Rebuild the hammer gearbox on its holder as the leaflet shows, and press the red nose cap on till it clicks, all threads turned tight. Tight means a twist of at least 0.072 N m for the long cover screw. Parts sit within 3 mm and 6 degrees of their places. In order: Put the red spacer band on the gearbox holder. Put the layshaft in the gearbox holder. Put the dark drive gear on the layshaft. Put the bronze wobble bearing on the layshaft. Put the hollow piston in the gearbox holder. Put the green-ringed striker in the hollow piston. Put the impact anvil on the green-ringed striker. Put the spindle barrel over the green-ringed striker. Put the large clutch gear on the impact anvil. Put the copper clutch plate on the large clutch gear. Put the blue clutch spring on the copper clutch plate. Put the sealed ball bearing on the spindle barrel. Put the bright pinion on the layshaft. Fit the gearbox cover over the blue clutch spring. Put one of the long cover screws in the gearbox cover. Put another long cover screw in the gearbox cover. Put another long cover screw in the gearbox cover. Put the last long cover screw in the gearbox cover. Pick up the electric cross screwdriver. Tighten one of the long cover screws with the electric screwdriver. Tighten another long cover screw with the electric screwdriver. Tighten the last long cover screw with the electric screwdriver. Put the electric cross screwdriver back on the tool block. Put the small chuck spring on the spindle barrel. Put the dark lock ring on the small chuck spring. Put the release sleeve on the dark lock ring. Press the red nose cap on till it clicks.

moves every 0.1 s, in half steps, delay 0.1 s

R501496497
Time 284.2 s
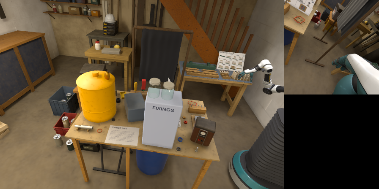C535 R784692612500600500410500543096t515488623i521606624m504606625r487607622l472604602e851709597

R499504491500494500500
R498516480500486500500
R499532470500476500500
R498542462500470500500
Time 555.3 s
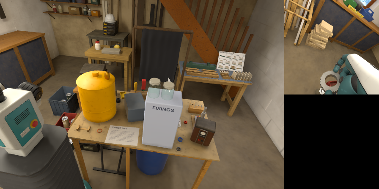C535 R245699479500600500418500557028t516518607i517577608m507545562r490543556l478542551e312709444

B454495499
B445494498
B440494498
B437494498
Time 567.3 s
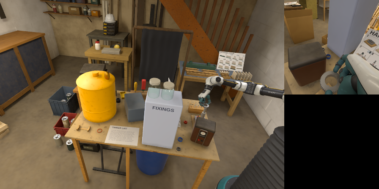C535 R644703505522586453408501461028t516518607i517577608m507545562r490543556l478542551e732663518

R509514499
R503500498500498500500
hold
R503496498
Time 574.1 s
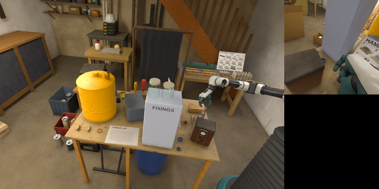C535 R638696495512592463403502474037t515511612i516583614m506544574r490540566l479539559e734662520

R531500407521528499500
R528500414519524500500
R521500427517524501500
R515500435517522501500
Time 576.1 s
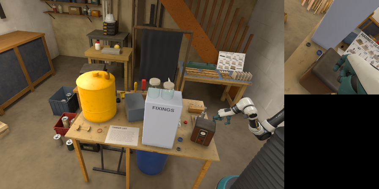C535 R651700453500600499404500527037t515511612i516583614m506544574r490540566l479539559e728710444

B506503499
B512506498
B518509498
B523512497
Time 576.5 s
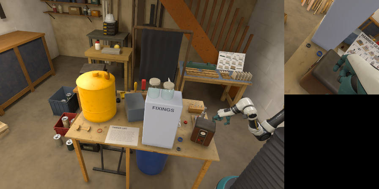C535 R649700452499600499404500527037t515511612i516583614m506544574r490540566l479539559e726710442

B528515497
B532517496
B536519495
B540521495
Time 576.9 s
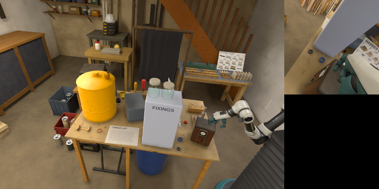C535 R638700444500600500404500528037t515511612i516583614m506544574r490540566l479539559e715710434

B543522495
B546524494
R499498498 B548525494
B550526494
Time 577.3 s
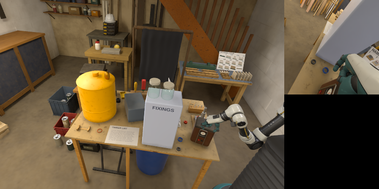C535 R621700434500600499405500530037t515511612i516583614m506544574r490540566l479539559e699710423

B551526494
B553527493
B552527493
B552527493
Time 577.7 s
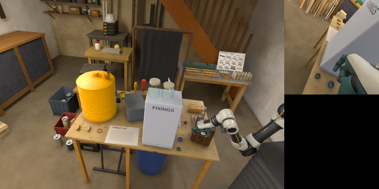C535 R601700422500600499405500532037t515511612i516583614m506544574r490540566l479539559e680710410

B550526494
B548525494
B546524494
B543522494
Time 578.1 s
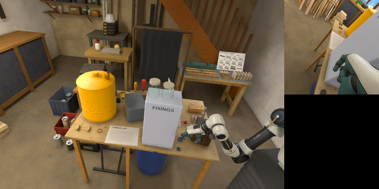C535 R582700411500600500406500533037t515511612i516583614m506544574r490540566l479539559e660710397

B541521495
B536519496
B532517496
B527514496
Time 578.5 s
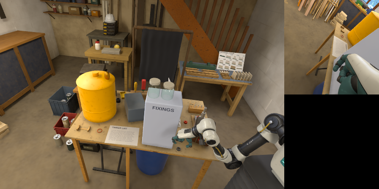C535 R567701402500600500406500535037t515511612i516583614m506544574r490540566l479539559e644710388

B523512497
B518509498
B513506498
B507504499
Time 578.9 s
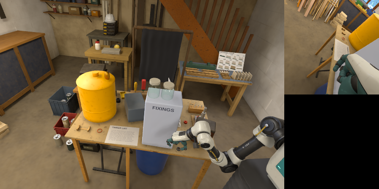C535 R559700398500600500407500536037t515511612i516583614m506544574r490540566l479539559e635710382

B503502500
B503500500
B507499499
B513499498
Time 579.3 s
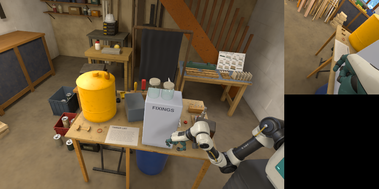C535 R558700397500600500407500536037t515511612i516583614m506544574r490540566l479539559e633710381

B518499498
B523499498
B527499497
B531499496
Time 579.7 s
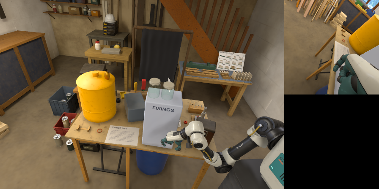C535 R549700398500600500407500536037t515511612i516583614m506544574r490540566l479539559e626710381

B534499496
B537499496
B541499496
B544499495
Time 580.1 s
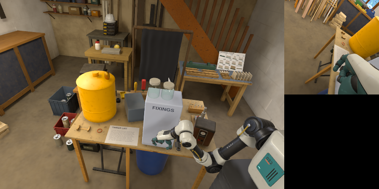C535 R535700399500600500407500537037t515511612i516583614m506544574r490540566l479539559e612710381

B546498495
B548498495
B550498495
B551498494
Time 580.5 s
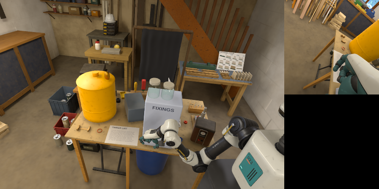C535 R515700400500600500408500539037t515511612i516583614m506544574r490540566l479539559e593710381

B552498494
B553498494
B552498494
B552498494
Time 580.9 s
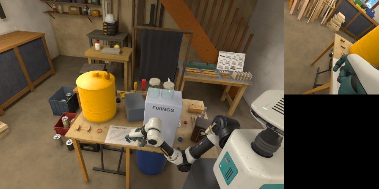C535 R494700403500600500409500541037t515511612i516583614m506544574r490540566l479539559e571710382

B550498495
B549499495
B546499495
B544498495
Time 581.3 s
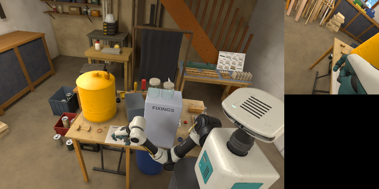C535 R473700405500600500409500542037t515511612i516583614m506544574r490540566l479539559e550710383

B541498495
B538499496
B535499496
B531499497
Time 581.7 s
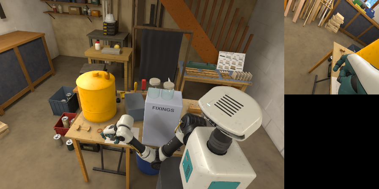C535 R457700407500600500410500543037t515511612i516583614m506544574r490540566l479539559e533710384

B527499497
B523499497
B518499498
B513500499
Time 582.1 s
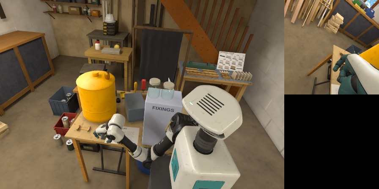C535 R446700409500600500410500544037t515511612i516583614m506544574r490540566l479539559e521710385

B509500499
hold
hold
hold
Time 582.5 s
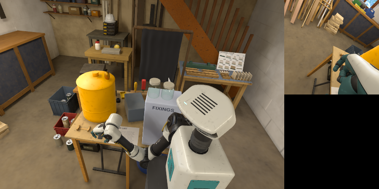C535 R443700409500600500410500544037t515511612i516583614m506544574r490540566l479539559e517710385

R498508513498508504500t501503498i500498499
R492522530497518507500t501504500i500496500m500500499
R489536548494526510500t501502497i500497496m499500500
R489542560495532515500t500502500i500498499
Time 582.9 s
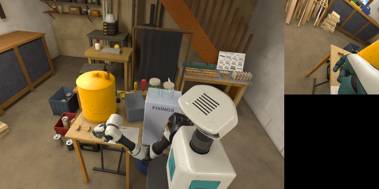C535 R443704413497600498414498551033t515514612i516580613m506544574r490540566l479539559e520711389

R490548564493536516500t500505499i500495499m500500497r500500498l500500498
R489548563493536516500t500500501i500500499m501500500r500500501l500500501
R486548562494536517500t500502499i500497498m501500499r500500499l500500499
R486546562494534517500t500505499i501495498m500500497r500500497l500500498
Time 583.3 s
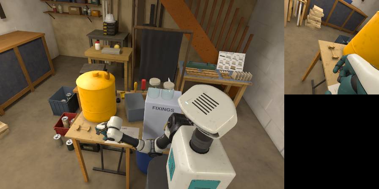C535 R439714427485599495430493571029t516516611i516577611m506544573r490540565l479539559e530712403

R487546564493536516500t500498500i500501500m500500501r500500501l500500501
R489546563495536515500t500501499i500500499m500500501r500500501l501500500
R487548561495536515500t500496498i499505499m500500503r500500502l500500502
R487548561495536515500r500500501
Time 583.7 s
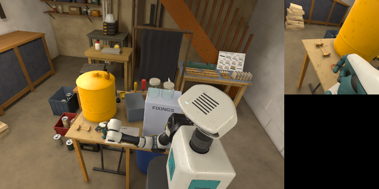C535 R436725440473596495452491587027t515517610i516576609m507544573r490540565l479539559e535710411

R486546562494536517500t500497499
R486546562494536517500i500501500
R486548562493536516500
R486546562495534515500
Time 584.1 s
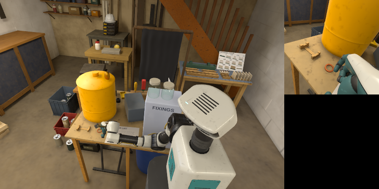C535 R432735454462592499477491597032t516515608i516579609m506544574r490540566l478539560e535709414

R487546561495536515500
R487546561495536515500
R487548561493536516500
R486546559493534516500
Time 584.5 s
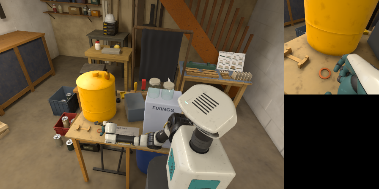C535 R429745468453588505502495600032t516515608i516579609m506544574r490540566l478539560e529707415

R489538548496530512500
R492526533498522508500
R496512516499512505500
hold
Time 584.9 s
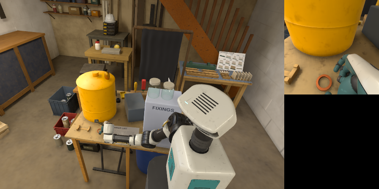C535 R426753477448584512521500598032t516515608i516579609m506544574r490540566l478539560e520704414

hold
hold
hold
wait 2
R498496501
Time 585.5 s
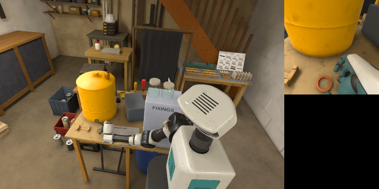C535 R426753478447584512522500598032t516515608i516579609m506544574r490540566l478539560e519704414

hold
hold
hold
R492510498
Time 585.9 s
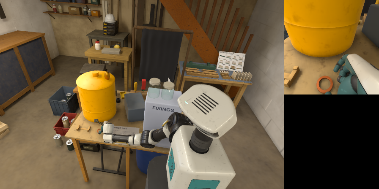C535 R425753478447584512522500598032t516515608i516579609m506544574r490540566l478539560e518703414

R481520500
R477526500
R481520500
R490512499
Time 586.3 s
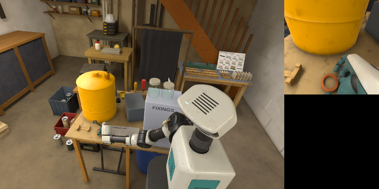C535 R422758479447584512522500598032t516515608i516579609m506544574r490540566l478539560e513701413

hold
hold
hold
hold
Rt500505498i500495499
